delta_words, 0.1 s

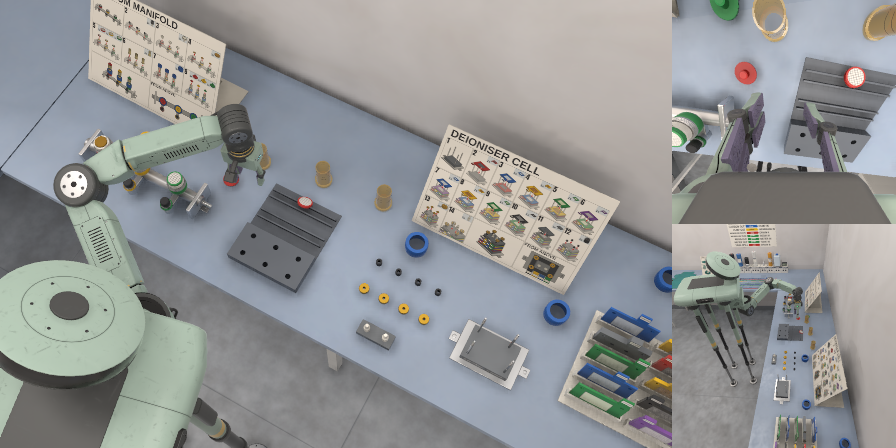R -250 1646 844, -1 100 0, 94 1 -33, 51. Base. Camera 1771, -2 92 40, 100 2 0

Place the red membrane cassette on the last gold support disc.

R right 53 down 15 near 11 cw 3 B500500500
